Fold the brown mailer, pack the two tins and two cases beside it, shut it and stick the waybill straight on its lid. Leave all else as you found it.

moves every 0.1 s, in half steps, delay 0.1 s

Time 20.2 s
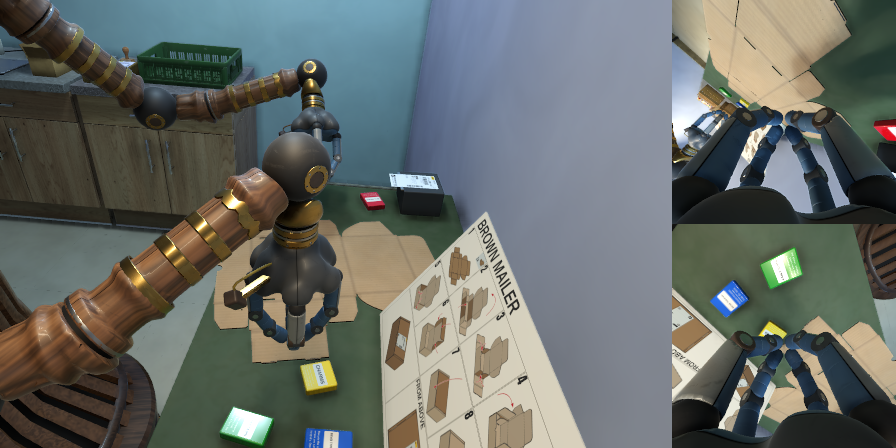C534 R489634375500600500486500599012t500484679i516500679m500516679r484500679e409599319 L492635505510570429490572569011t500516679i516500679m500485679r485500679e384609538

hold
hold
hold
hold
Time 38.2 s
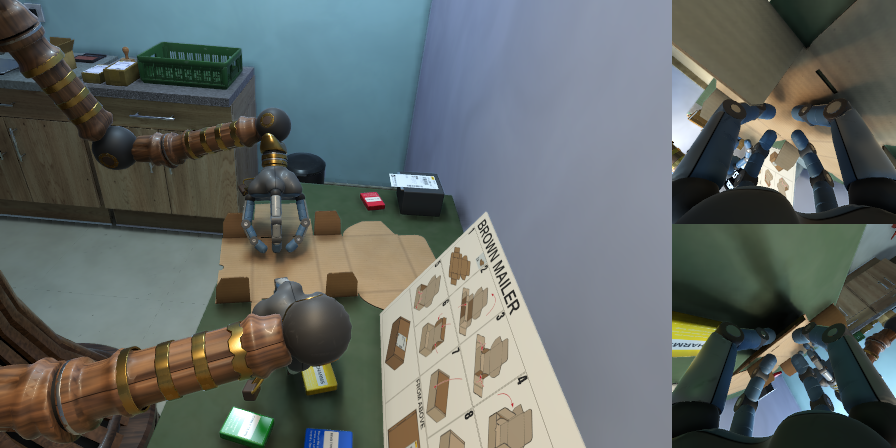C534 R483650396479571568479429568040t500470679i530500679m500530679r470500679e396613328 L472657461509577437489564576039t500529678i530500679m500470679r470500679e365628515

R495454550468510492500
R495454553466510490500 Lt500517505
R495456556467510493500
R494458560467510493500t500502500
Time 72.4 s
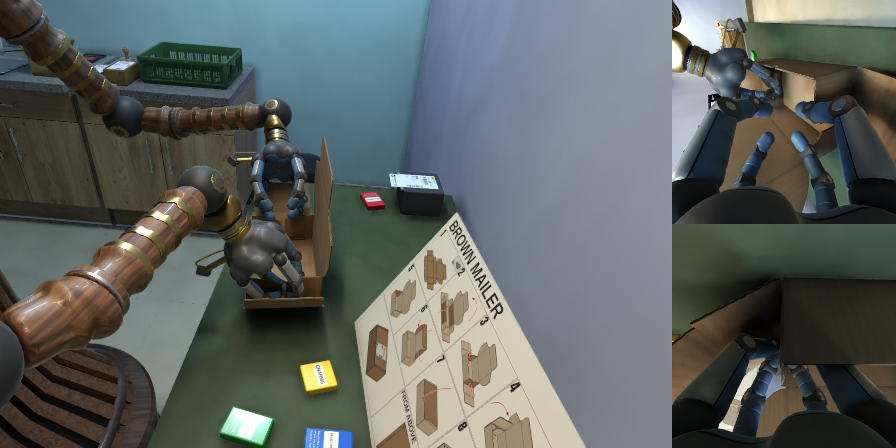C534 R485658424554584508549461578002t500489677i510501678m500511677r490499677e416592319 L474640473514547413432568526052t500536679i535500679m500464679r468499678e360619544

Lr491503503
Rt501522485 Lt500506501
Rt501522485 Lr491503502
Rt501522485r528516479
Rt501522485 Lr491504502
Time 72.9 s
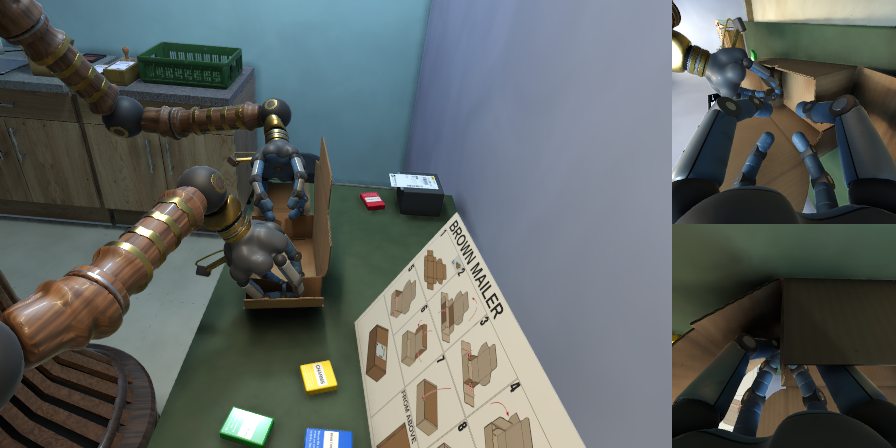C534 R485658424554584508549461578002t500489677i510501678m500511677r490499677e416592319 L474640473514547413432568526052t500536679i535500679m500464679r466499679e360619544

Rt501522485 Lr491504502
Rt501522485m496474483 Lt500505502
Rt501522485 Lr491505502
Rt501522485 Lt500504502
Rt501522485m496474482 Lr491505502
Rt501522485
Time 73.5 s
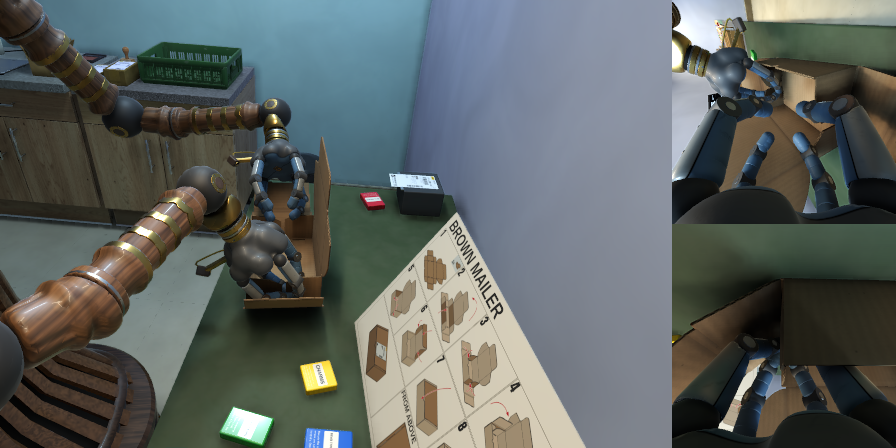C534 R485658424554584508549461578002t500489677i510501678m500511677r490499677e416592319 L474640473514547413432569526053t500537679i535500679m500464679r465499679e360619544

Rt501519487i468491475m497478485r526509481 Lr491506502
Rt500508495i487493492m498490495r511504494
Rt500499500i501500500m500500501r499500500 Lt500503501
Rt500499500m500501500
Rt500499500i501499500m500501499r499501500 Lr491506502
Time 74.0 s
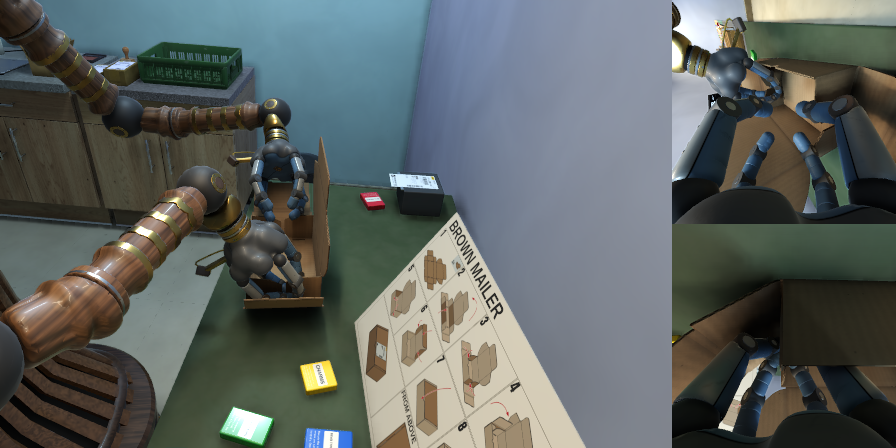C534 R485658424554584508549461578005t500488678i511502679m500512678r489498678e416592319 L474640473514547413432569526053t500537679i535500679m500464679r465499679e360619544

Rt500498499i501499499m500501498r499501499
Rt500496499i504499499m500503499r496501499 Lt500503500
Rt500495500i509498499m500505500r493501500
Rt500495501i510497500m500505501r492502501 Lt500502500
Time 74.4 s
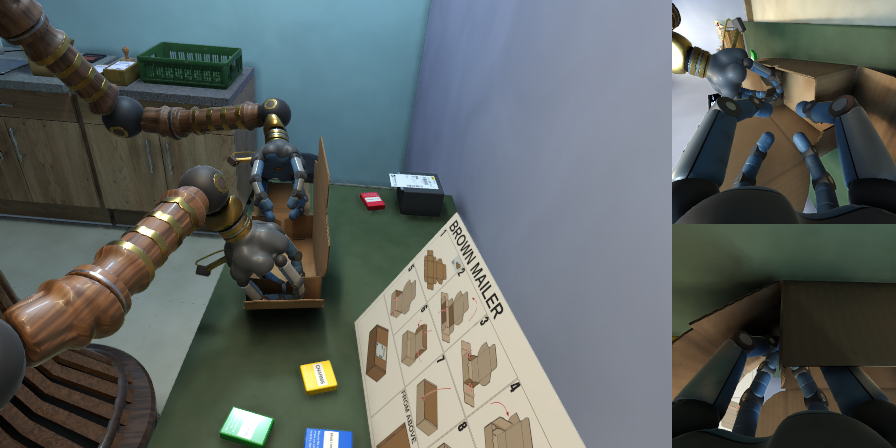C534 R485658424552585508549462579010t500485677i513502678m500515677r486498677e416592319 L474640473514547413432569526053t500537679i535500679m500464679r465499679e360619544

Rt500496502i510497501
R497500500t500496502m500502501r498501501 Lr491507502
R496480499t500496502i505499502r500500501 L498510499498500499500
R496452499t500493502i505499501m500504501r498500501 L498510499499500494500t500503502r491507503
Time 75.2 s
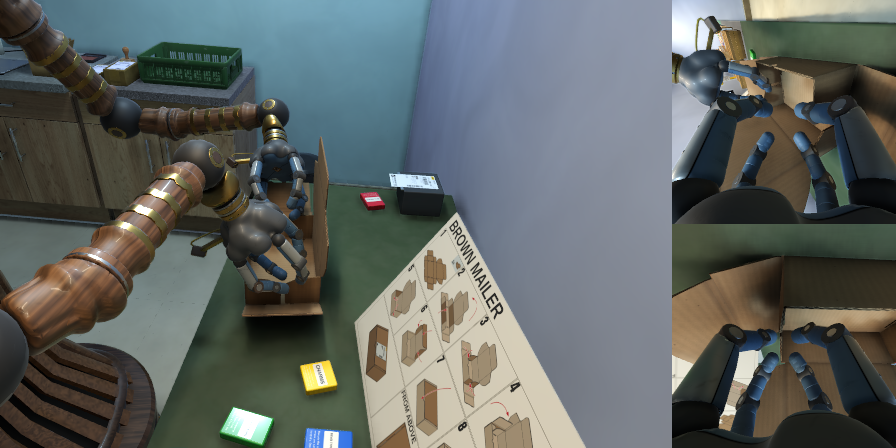C534 R483645424552585508549462579035t500471679i530499679m500526678r473500678e419586318 L473640473516547413434570526050t500534678i535500679m500464679r464500680e359620543

R498426480514496514500 Lt500506502r491507502
R499452470520494522500
R500470466525494526500 Lr491507501
R500480466525492526500 Lt500507502
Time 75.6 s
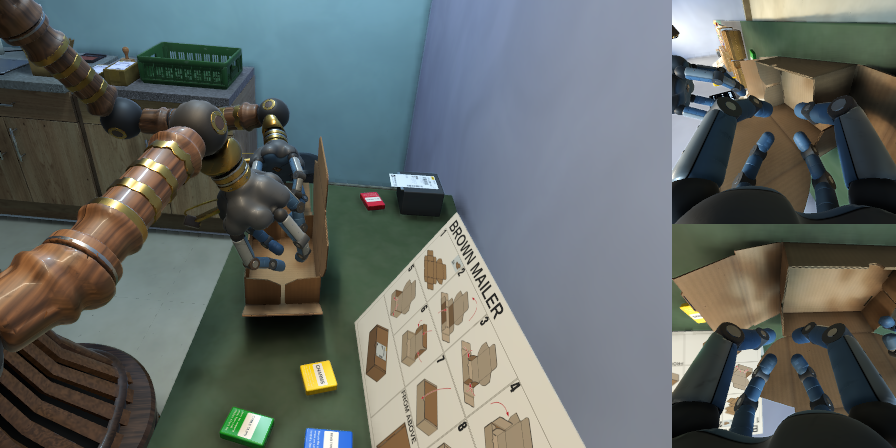C534 R482629420543589518551460576040t500470679i530500679m500529678r471500679e418581311 L473640473516547413434570526050t500534678i535500679m500464679r464500680e359620543

R500486466525492526500
R500486466528494526500
R501486467528494526500 Lt500508502
R500488466525492526500
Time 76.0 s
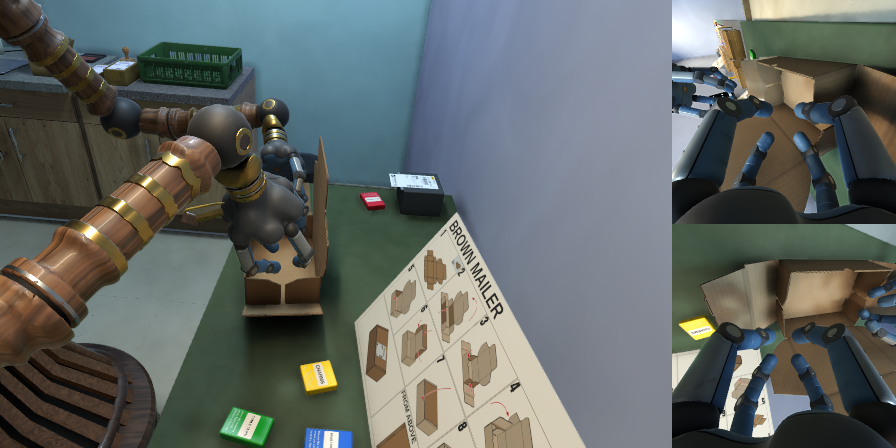C534 R482625412521589539556456570040t500470679i530500679m500529679r471500679e407583301 L474640473516547413434570526050t500534678i535500679m500464679r465500679e359620543

R500490466525492526500 Lt500508503r491506502
R501490464528494526500e478510489 Lt500508503
R502492457529494524500
R504498449529494522500 Lt500509503
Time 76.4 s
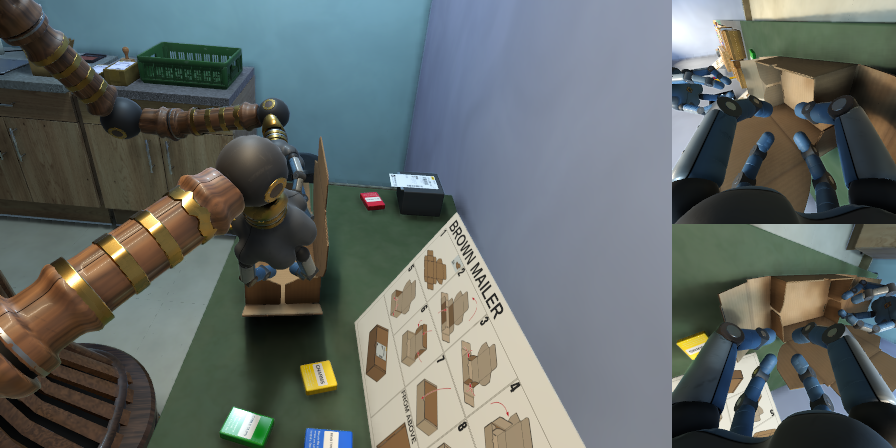C534 R481623406504583555561454565040t500470679i530500679m500530679r471500679e403584299 L474640473516547413434570526051t500535678i535500679m500464679r465500679e359620543

R508508434531494516500
R514520418534496510500
R514546423532500506500e463542510
R512574442526500503500e472542521 Lt500509503r490505503
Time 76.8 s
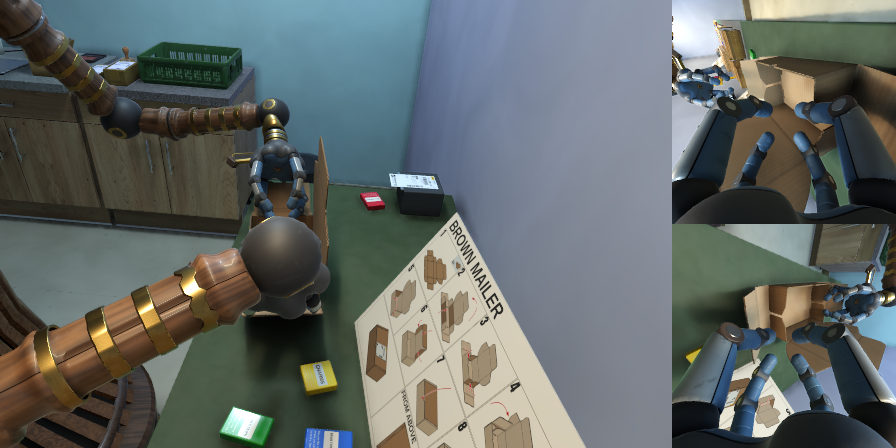C534 R484625390492565576565446554040t500470679i530500679m500530679r471500679e393594299 L474640473516547413434570526051t500535679i535500679m500464679r465501679e359620543

R505594473519500503500e484542531
R499602502512500502500e493540536 Lt500510503
R495588527507500501500
R495564543508500499500 Lr491505502
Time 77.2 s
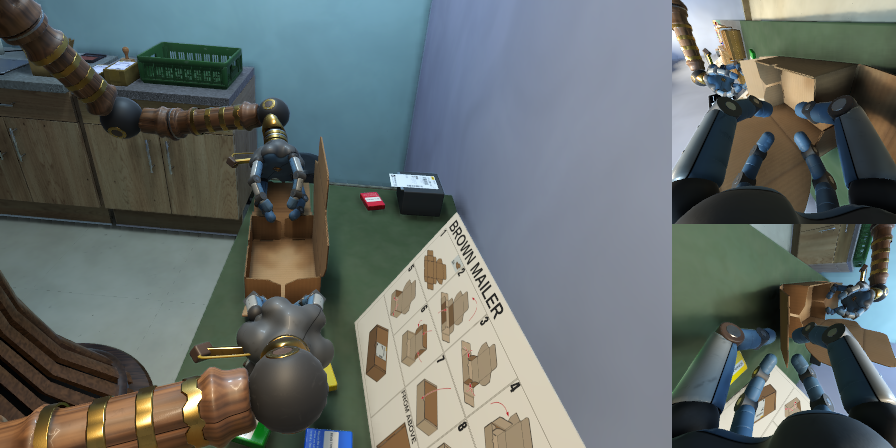C534 R485642385490554584566441546040t500470679i530500679m500530679r471500679e390601304 L474640473516547413434570526051t500535679i535500679m500464679r464501679e359619543

R494528557510500501500
R492496566512502502500
R492474566514502502500e502516523 Lr491504502
R491468563514500502500e505512519
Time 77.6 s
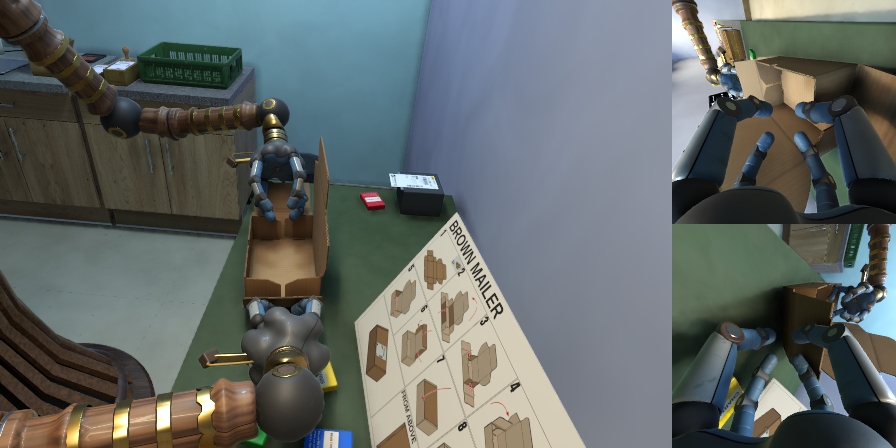C534 R484650396490546588567437541039t500470679i530500679m500529678r471500679e389608312 L474640473516547413434570526051t500535679i535500679m500464679r464501679e359619543

R490472565513500500500e505514522
R492480569510500501500
R491488563 Lt500511503r492504502
R492494556497500500500
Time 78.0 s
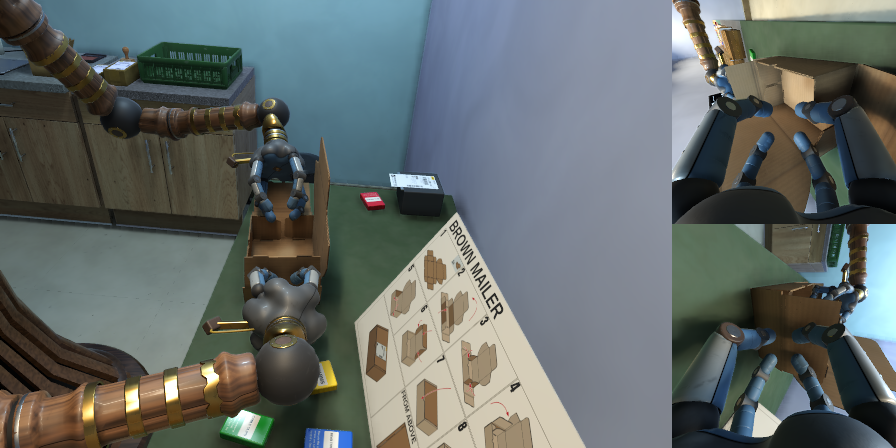C534 R482644411489538592567435535039t500470679i529500679m500529678r471500679e390611317 L474640473516547413434570526051t500535679i535500679m500464679r464500679e359620543

R493498536
R497498513
Rm501501501
hold
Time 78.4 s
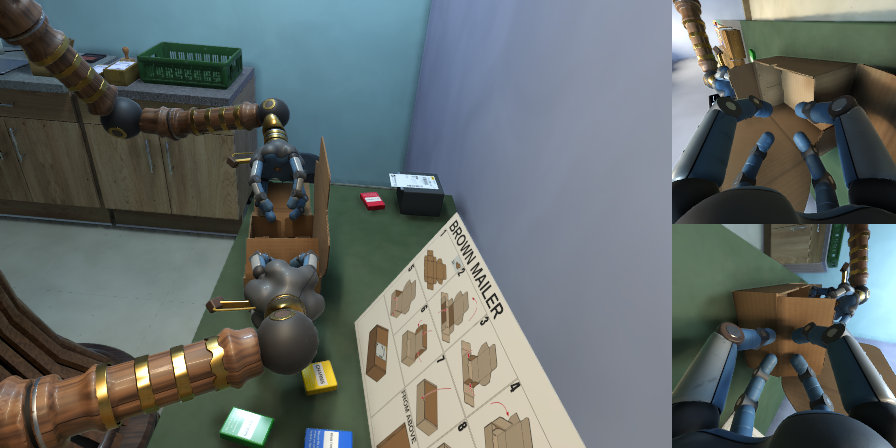C534 R481643418489539592567435536039t500470679i529500679m499529678r471500679e391612319 L474640473516547413434570526051t500535679i535500679m500464679r464500679e359620543

R499500502
R499500502498500499500m501502501
R496510505498502499500 L500512500497500510500
R494522508497502500500e497502503 L503514500496500523500
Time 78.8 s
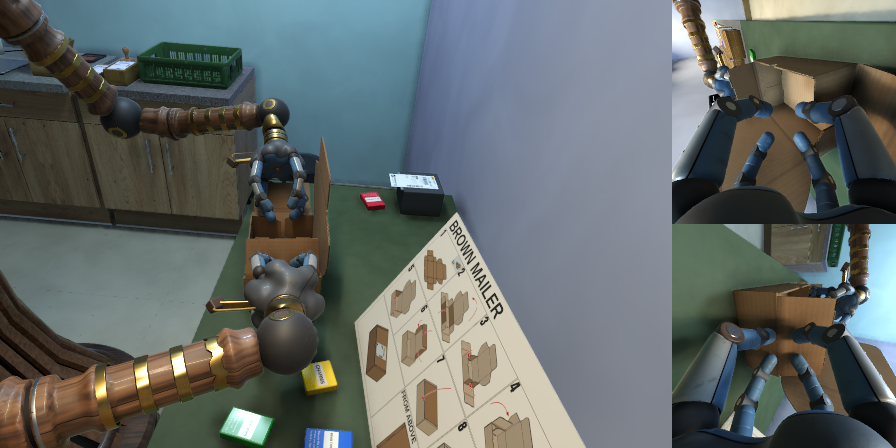C534 R481643418490539591567435536039t500470679i529500679m500529678r471500679e390612319 L474640473516547413433570526051t500535679i535500679m500464679r465500679e359620543

R495528509492502501500m500501501e504498498 L503516500496500520500t500511502
R498528509486500498500 Lt500509502r489508502
R497520510478500498500 Lt500508502r487508503
R497510510471500497500i496495499m496497499r499500501 Lr485509503
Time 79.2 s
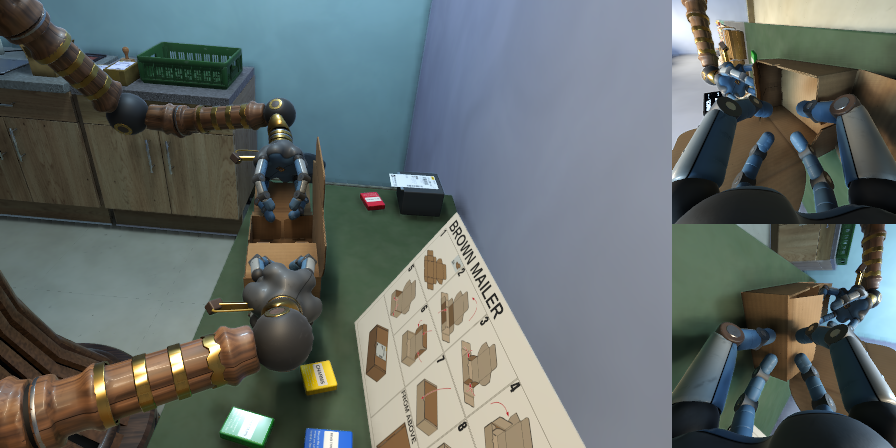C534 R481648420491545589567437539044t500470679i533504680m504534681r472500678e390612319 L474640473511548413427564525054t500538679i535500679m500464679r469497677e363617545

R497506510471500497500i495494499m495496499 Lt500508502r484509504
R498502509476498498500m495495498r498500501 Lt500507502r482510504
R498502509482498500500i496494499m495496498r498500501
R496504507484500500500m496496498r498500501 Lr480511504
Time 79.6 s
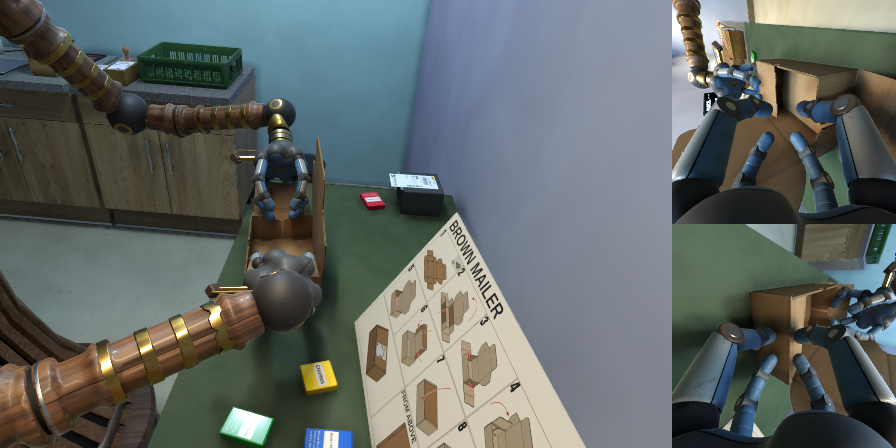C534 R480649420492561579566444550041t500470679i531502679m501531680r471500679e394607315 L474640473511548413427564526054t500538679i535500679m500464679r469497677e363617545

R498502506488500498500i497495499e516482493 Lt500506502
R498502506490500499500 Lr479512505
R498504506490500499500m497497499 Lt500505502r478512505
R497504503490500499500i498496499 Lr477513505
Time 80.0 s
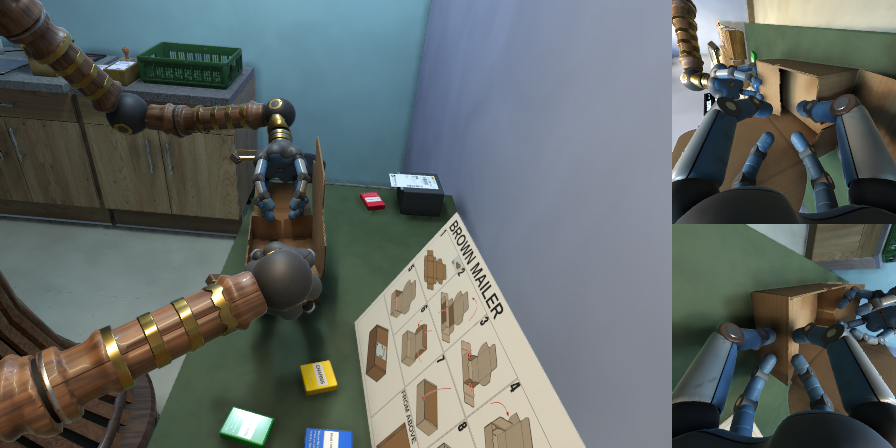C534 R480649421493567574566447554040t500470679i529500679m500530679r470499679e397603313 L474640473511548413427564526054t500538679i535500679m500464679r468498677e363617545

R497506503488498498500 Lt500504502r477513505
R498506506486498498500r500501500 Lr476513505
R498508506480500499500 Lt500503502r476514505
R498512509476500498500m498498500r501501500 Lr476514504
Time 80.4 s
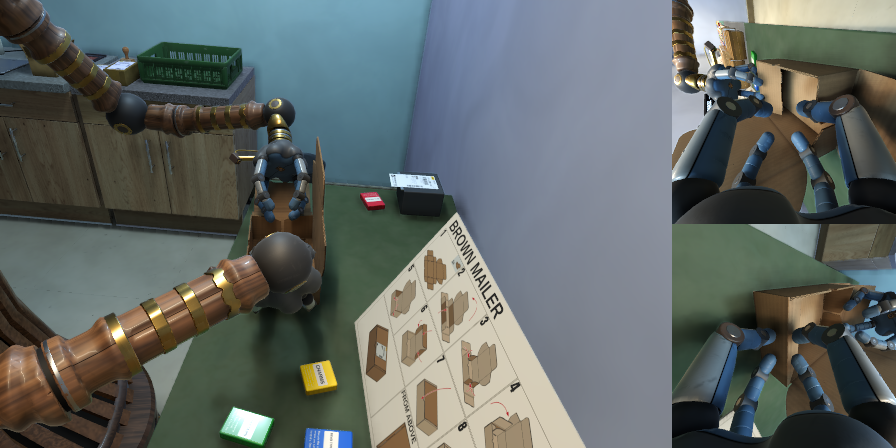C534 R480649422493574567565452559040t500470679i529500679m499530679r469500679e402600312 L474640473511548413428564526054t500538680i535500679m500464679r467498678e363617545

R498518509471500497500 Lr475514504
R497522510467500499500 Lt500502500r475515504
R498522509463500498500i498496499r501501499e558456515 Lr474515504
R498520509463498498500e561454520
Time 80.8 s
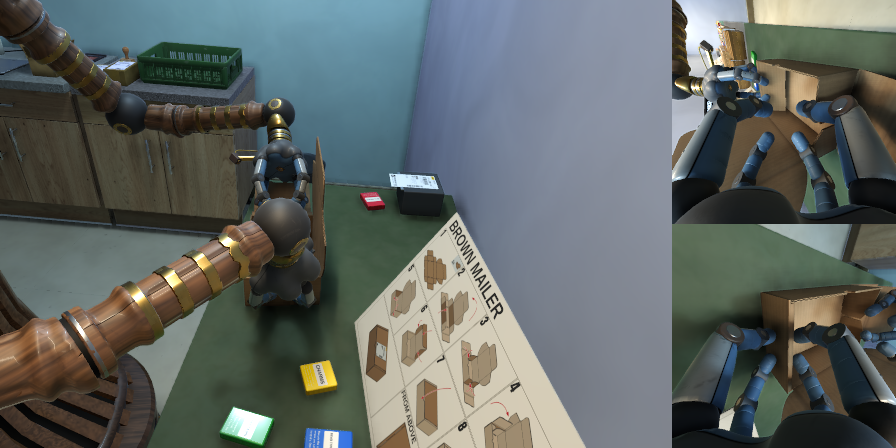C534 R480652423495586551564464567041t500470679i530500679m500530679r470499679e408595313 L474640473512548413428564526054t500538680i535500679m500464679r467498678e363617545

R499516507463498498500m498497499r501501499e559458529 Lt500501500r473516504
R499512507464500496500i498498500m498497499e559460536
R498510506464500496500 Lr472516504
R498508506464500496500i498499500m499498499 Lt500500499
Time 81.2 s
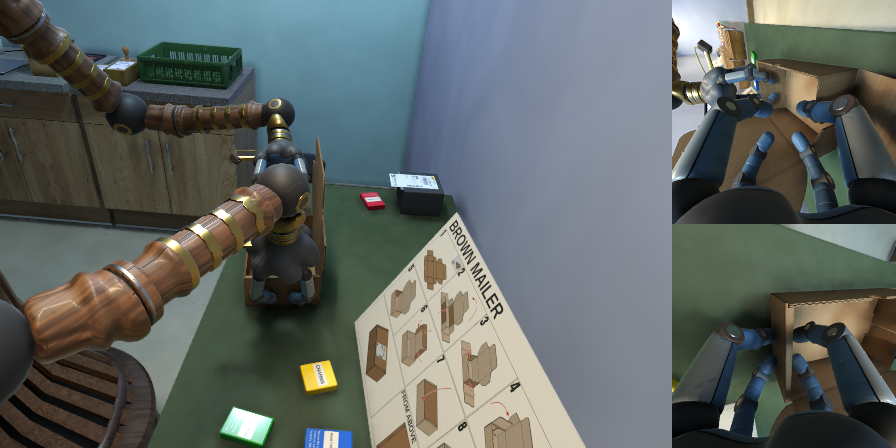C534 R480655424497596527563481575039t500470679i530498679m499529679r470500678e420586319 L474640473512548413428564526054t500538679i535500679m500464679r467499679e363617545

R499508507464500496500r500500501 Lt500499500r472517504
R499510507464500496500i498500499 Lr471517504
R500508503476500498500
Rm498499500
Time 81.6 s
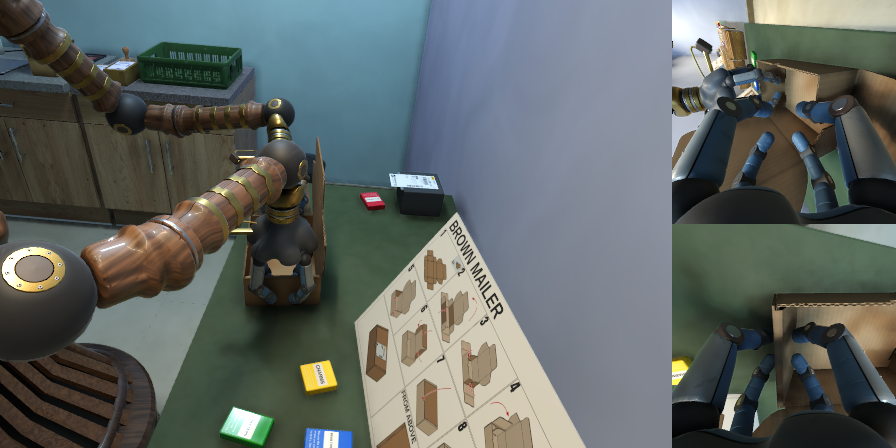C534 R480656425500600502563499578039t500470679i530499679m500529678r470500679e431578330 L474640473512548413428565526052t500536679i535500679m500464679r466499679e363617545

Lr470518503
Rt500501500m498500500r501500499
R500504497 L500516500
Lr470518503
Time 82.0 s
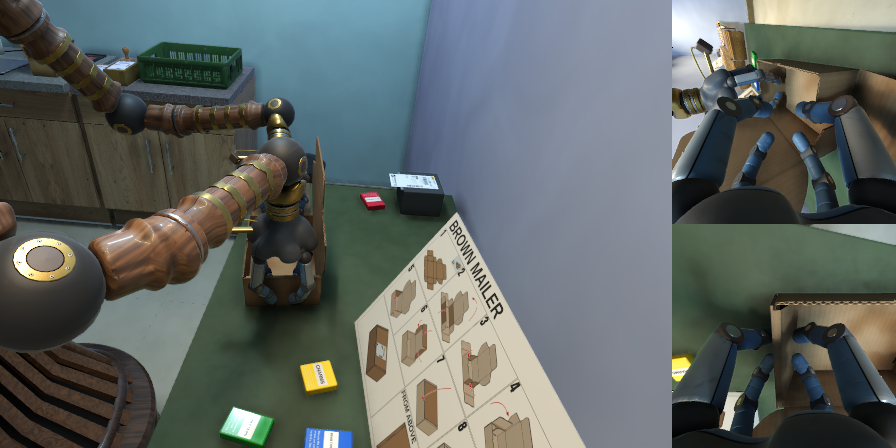C534 R480656425500600501563500578040t500470679i530500679m501529679r470500679e433577332 L474640473512548413428565526052t500536679i535500679m500464679r466499679e363617545

Ri499499500r502500500
R500504497t500508497i490500496m499490496r510500496 Lr470519504
R499506494t500516492i478500489m499478489r523500489
Rt500523487i466500480m499466480r532501480
R499506494i468497481m497467480r528502483
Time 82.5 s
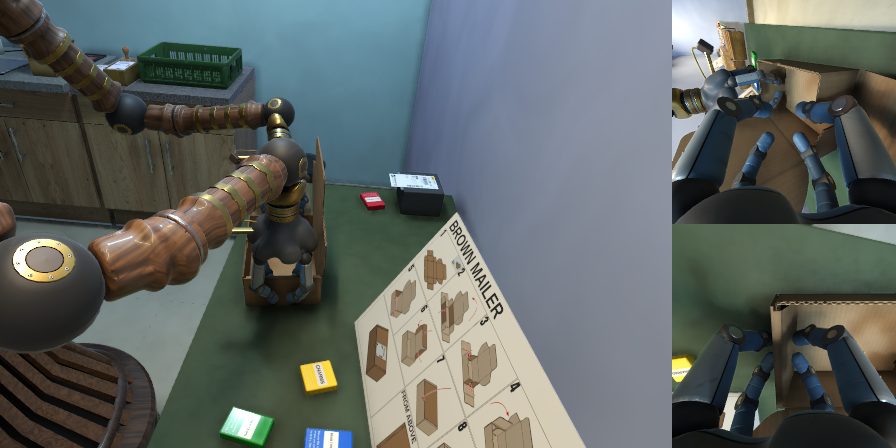C534 R480657424500600501563500578032t500474678i526503677m503526678r477497677e433578332 L474640473512548413428565526052t500536679i535500679m500464679r465499679e363617545

R499506494i473493483m493471482r523505485 Lt500501499
R500506497t500517490i482490489m491480488r519508488 Lr471519503
R500504500t500512493i487494492m495487491r514507491 Lt500501500
R500502497
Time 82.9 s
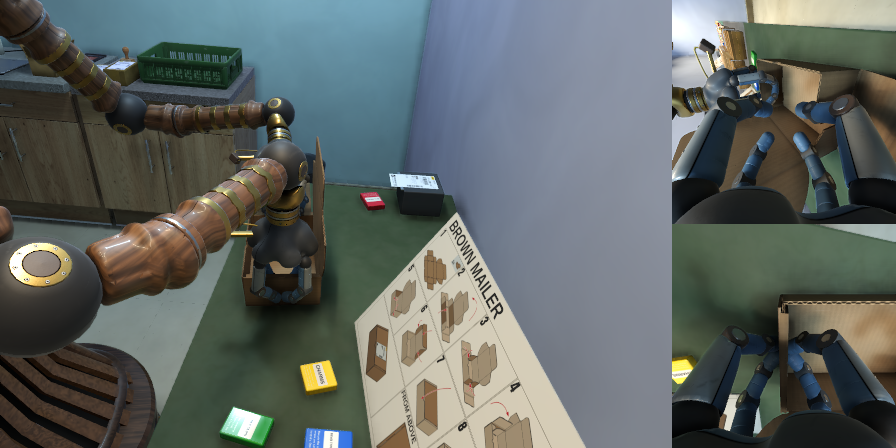C534 R480658423500600500563500578011t500483673i513502671m503513671r486496671e432578331 L474639473512548413428565526052t500536678i535500679m500464679r464500679e363617545

Rt500511493i489493493m495488492r513508492 Li498500499m500502499r491508501
Ri489492493 Lt500497499i493500498m500507498r504502498
Rt500512492i487492492m494486491r514508491 Lr505501498
Ri487491492 Li496500499m500504499
Rr514509491 Li501500500m500499500r497505501
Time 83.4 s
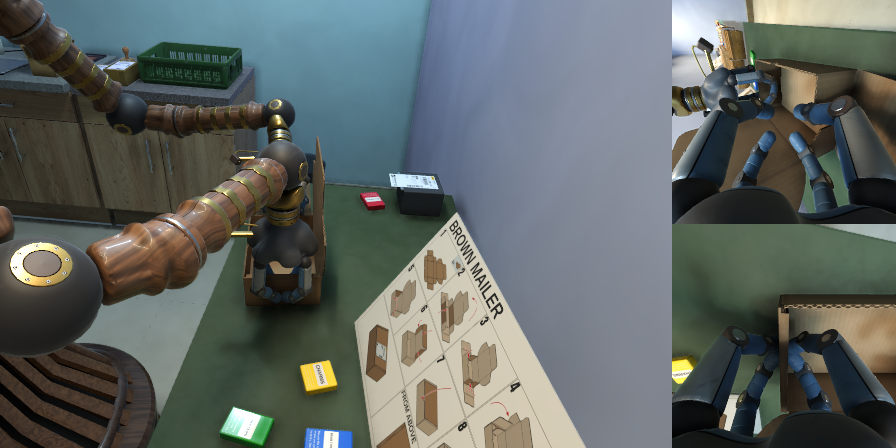C534 R480658423500600500563500578011t500483673i514502671m503513671r486496671e432578331 L474641473512548413428564526042t500531677i531500677m500469677r472495676e363617545

Ri487490492 Lt500503502i503500501m500497501r494505503
Rt500510494i489493494m496488493r512507493 Li504500501m500497501r493506503
Rt500504497i495496497m498495497r505503497 Lt500504502m500497501
R500500500t500499500i501500500m500501500r499500500 Lr493506503
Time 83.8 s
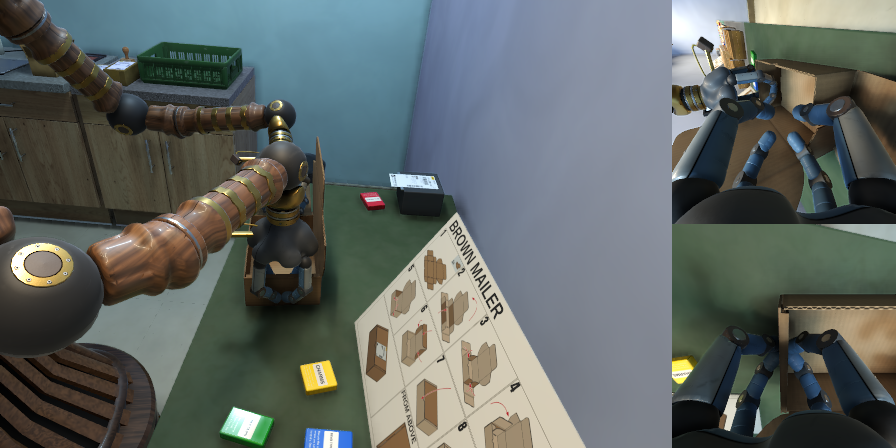C534 R480658423500600500563500578011t500483673i514502671m503513671r486497671e432578331 L474641473511547413427564525043t500530677i532500678m500468678r473494676e363617545

R500498500t500499500
Rt500499500i501500500m499502500r498501500 Li501500500
R498498499t500498500i502500500m499502500r498501500 Lm500499500r492505502
R498496499t500495500i505499500m499505500r494501501 Lt500504501
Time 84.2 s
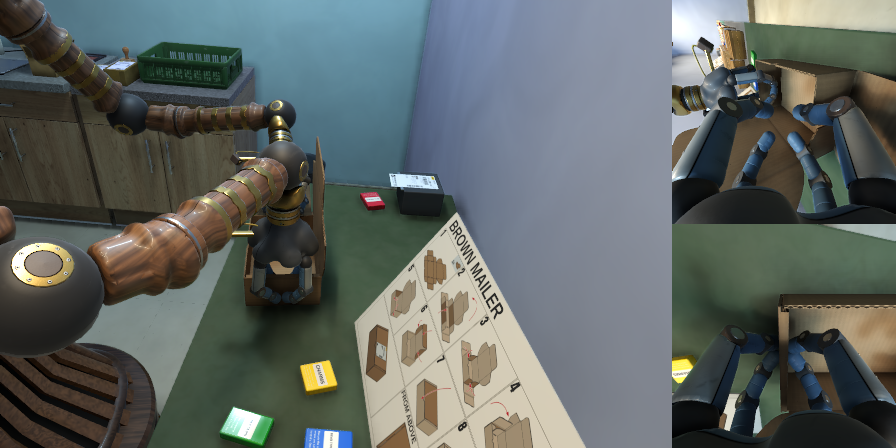C534 R480658423500600500563500578016t500480674i516503672m503516672r484496671e432578331 L474641473511547413427563525045t500531677i534500678m500466678r473495676e363617545

R498480499t500485503i517498504m498517504r483503505e509486502
R497458500t500486504i519497506m497520506r483503506e513476497
R499446502t500490503m498515505r486502505
R499446502t500495502m499507503r492501503
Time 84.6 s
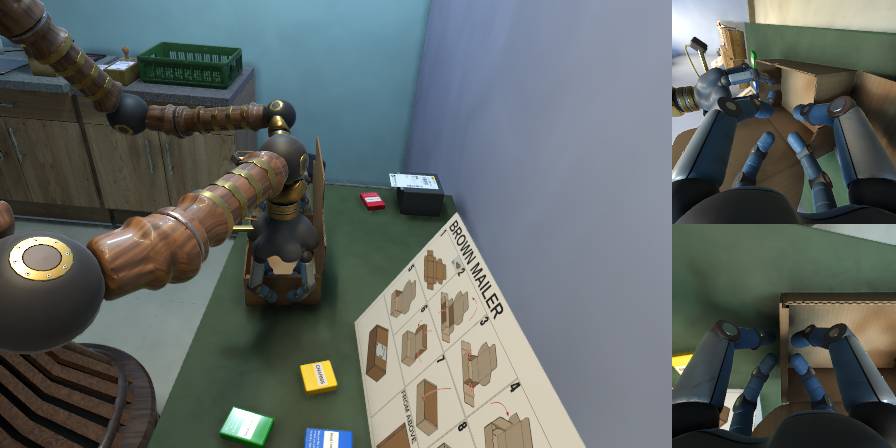C534 R480653423500600500563500578042t500468676i529501675m501530675r471498676e433575330 L474641473511547413427563525045t500531677i534500678m500466678r473495675e363617545

R498450509i503500502m500503502
R497458516 Li501500501
R497470526i501500501r498501501
R496484536
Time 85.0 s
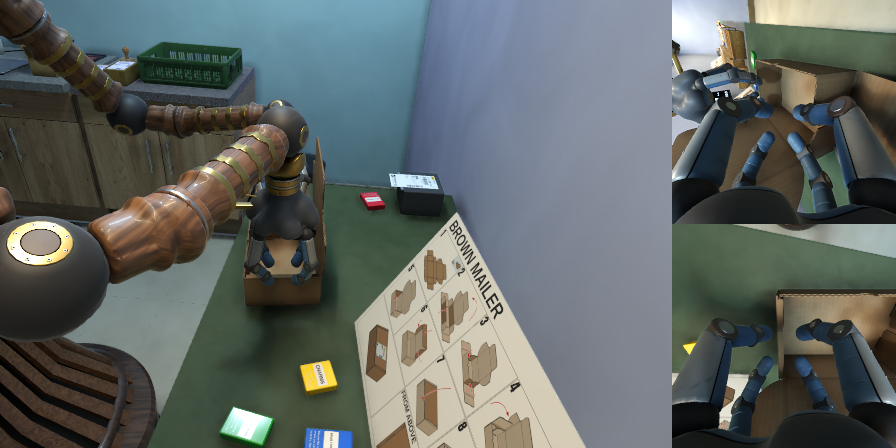C534 R480642425500600500563500578055t500463678i537500679m500537679r464499678e436571330 L474641473511547413427563525046t500531677i534500678m500466678r473495676e363617545

R495494527
R497498510
hold
R498500499
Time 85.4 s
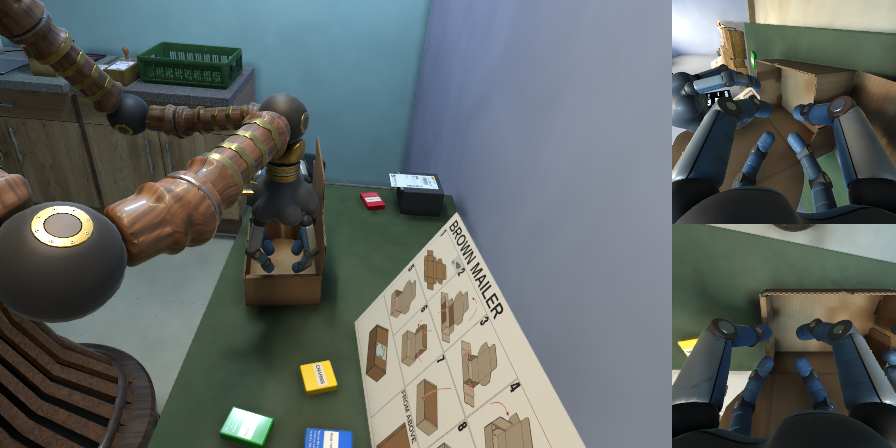C534 R479640430500600500563500578055t500463678i537500679m500538679r462500679e438571334 L474641473511547413427563525046t500531677i535500679m500466678r473494675e363617545

hold
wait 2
R500500500
hold
hold
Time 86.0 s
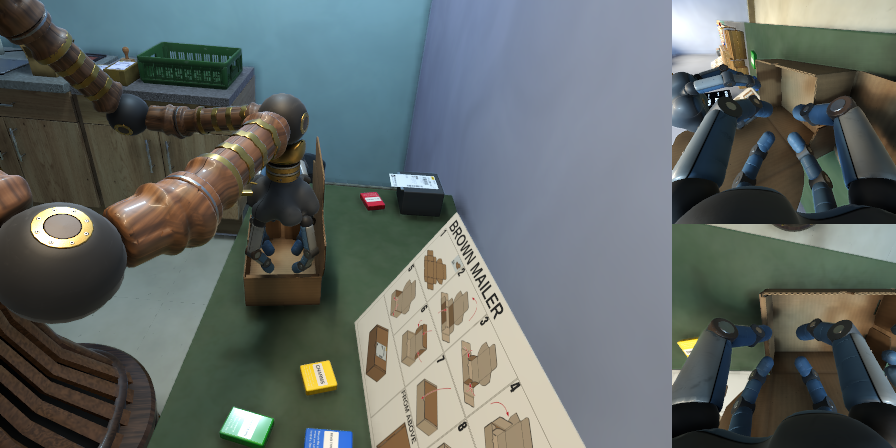C534 R479640430500600500563500578055t500463678i537500679m500538679r462500679e438571334 L474641473511547413427563525046t500531677i535500679m500466678r473494675e363617545

R497508500
R499516502e502500507
R500516500
R500516500
